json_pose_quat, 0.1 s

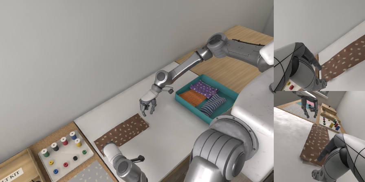R 563 64 850, -16 15 -98, 20 97 12, 14, tips 15 30 134, 16 72 135, 7 47 80, -11 44 71. L 487 373 860, 45 -1 -89, -89 0 -45, 14, tips 15 -29 134, 17 -72 135, 7 -47 80, -11 -43 71. Base. Camera -22 549 1783, 58 -41 -70, -62 -79 -5
{"right": {"position": [0.563, 0.064, 0.850], "rotation": [0.086, -0.096, -0.989, -0.069], "gripper": 0.014, "thumb": [0.015, 0.030, 0.134], "index": [0.016, 0.072, 0.135], "middle": [0.007, 0.047, 0.080], "ring": [-0.011, 0.044, 0.071]}, "left": {"position": [0.487, 0.373, 0.860], "rotation": [0.160, -0.688, 0.688, -0.166], "gripper": 0.014, "thumb": [0.015, -0.029, 0.134], "index": [0.017, -0.072, 0.135], "middle": [0.007, -0.047, 0.080], "ring": [-0.011, -0.043, 0.071]}, "base": [0.000, 0.000, 0.000]}

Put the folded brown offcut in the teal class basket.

{"right": {"position": [0.566, 0.070, 0.867], "rotation": [0.078, -0.074, -0.993, -0.054], "gripper": 0.013, "ring": [-0.011, 0.043, 0.071]}, "left": {"position": [0.472, 0.373, 0.883], "rotation": [0.140, -0.693, 0.692, -0.148], "thumb": [0.015, -0.030, 0.134], "ring": [-0.011, -0.044, 0.071]}}
